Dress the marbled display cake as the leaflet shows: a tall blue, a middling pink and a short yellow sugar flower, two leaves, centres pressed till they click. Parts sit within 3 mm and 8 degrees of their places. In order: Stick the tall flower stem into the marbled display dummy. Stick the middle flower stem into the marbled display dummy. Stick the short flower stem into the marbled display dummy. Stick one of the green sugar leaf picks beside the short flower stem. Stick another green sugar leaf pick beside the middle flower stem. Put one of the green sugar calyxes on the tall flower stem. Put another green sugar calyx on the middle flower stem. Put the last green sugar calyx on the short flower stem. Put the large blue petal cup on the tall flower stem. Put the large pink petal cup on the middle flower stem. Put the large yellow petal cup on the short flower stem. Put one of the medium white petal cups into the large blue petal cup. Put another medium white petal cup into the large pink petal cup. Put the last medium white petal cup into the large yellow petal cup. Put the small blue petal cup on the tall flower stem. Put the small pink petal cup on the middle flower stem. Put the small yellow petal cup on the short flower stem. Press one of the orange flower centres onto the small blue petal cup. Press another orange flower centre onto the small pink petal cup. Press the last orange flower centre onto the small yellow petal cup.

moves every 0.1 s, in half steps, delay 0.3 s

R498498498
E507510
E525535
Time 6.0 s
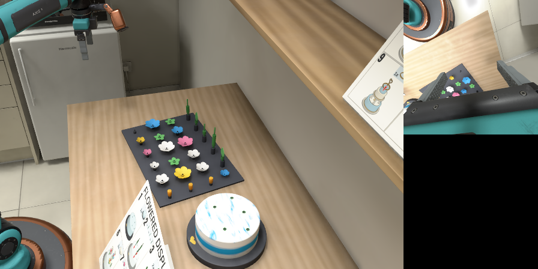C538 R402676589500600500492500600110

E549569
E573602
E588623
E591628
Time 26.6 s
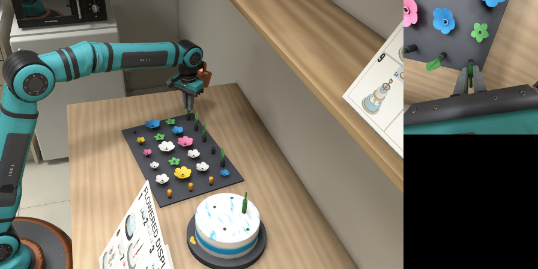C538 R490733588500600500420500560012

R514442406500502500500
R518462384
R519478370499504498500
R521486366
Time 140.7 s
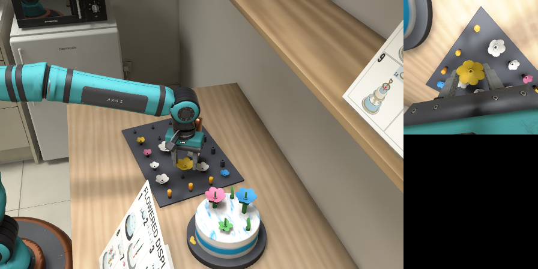C538 R491728497500600500402500522052

R545438394498528501497
R545442393498528501497
R546448392497528499497
R546456387499526498497
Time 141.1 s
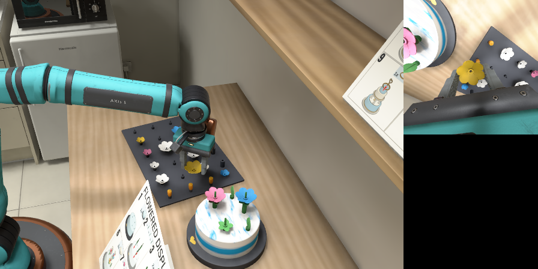C538 R499717480500600501407500537052

R548462385499526498500
R551474383500526500500
R550486384498526501500
R549504387498524501497
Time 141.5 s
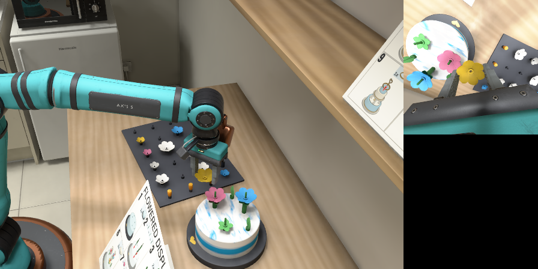C538 R507709461500600501414500551052

R543516396497520500497
R533530423499514498500
R520534452
R507526478
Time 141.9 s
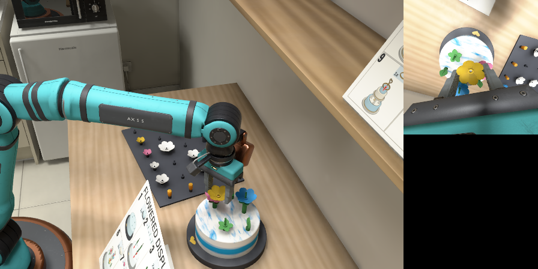C538 R515707444500600501422499562052

hold
hold
hold
R499498501500500500497
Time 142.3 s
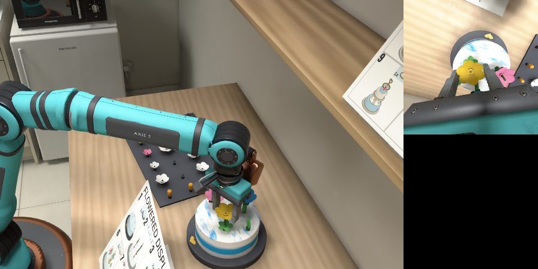C538 R519712433500600500426500567052

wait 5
R498496504
R500496506
R498496507
R498496504
hold
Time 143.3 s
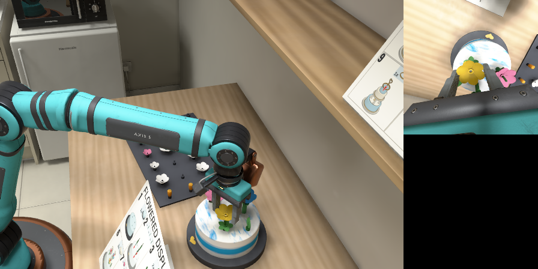C538 R519713433500600500426500567052

hold
R499502501
R497508500
R497518500
R497524500
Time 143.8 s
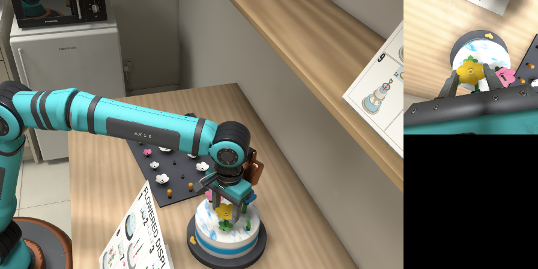C538 R520713434500600500426500567052

R499530501
R499534501
R499530501
R497522503
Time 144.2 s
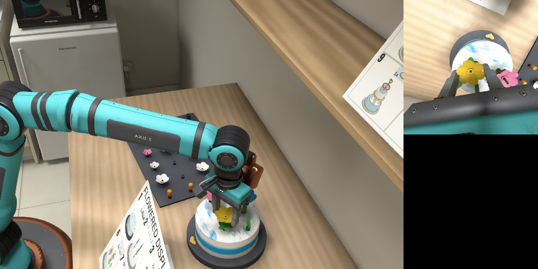C538 R520716433500600500426500567052

hold
R497504503500500500510
R499498501500500500508
hold
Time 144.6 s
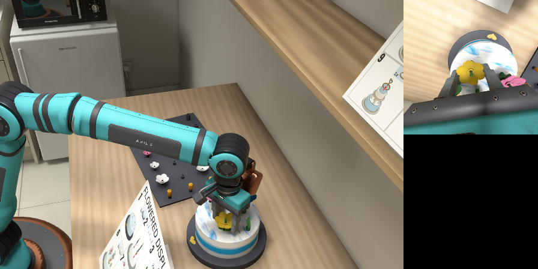C538 R520721433500600500426500567052

hold
hold
hold
hold
hold
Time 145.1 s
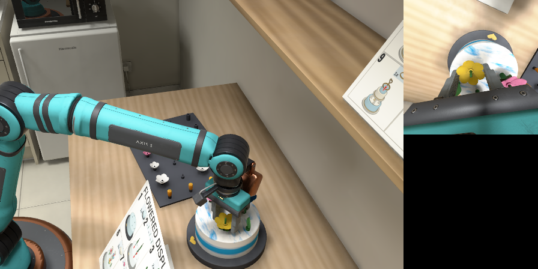C538 R520722433500600500426500567052

R497470503
R497446506500500500497
R493424522
R491426543
R483440577500498500500
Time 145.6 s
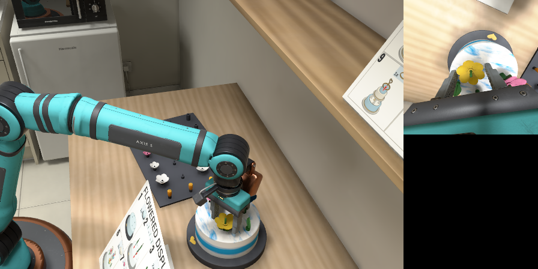C538 R520721433500600500426500567060

R476460605500496500500
R472482625500494500500
R472500632500494500500
R474518631500494500500
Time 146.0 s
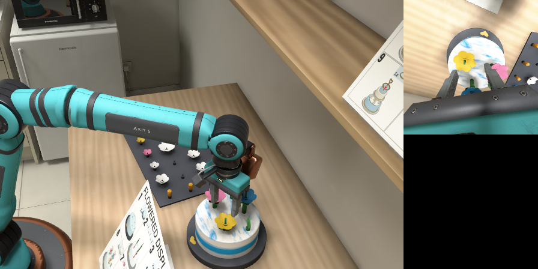C538 R519710439500600500426500567057

R473528631
R472538628500496500500
R474546625500496500500
R475552621502494499500
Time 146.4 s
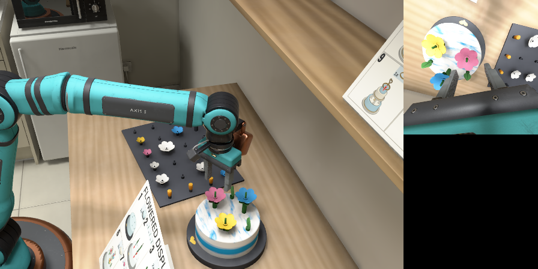C538 R514709460500600500423500564057

R475560618502494499500
R474562618502494499500
R474564617
R477566614501496502500
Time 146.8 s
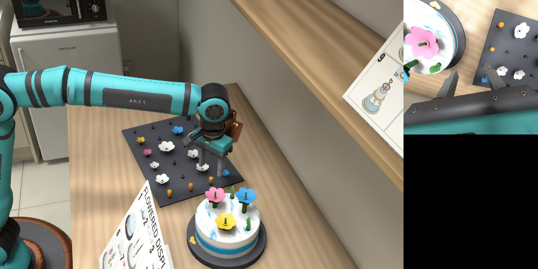C538 R510716482500600499422500562057

R479568604501496502500
R483562580
R487554552502498499500
R492532526
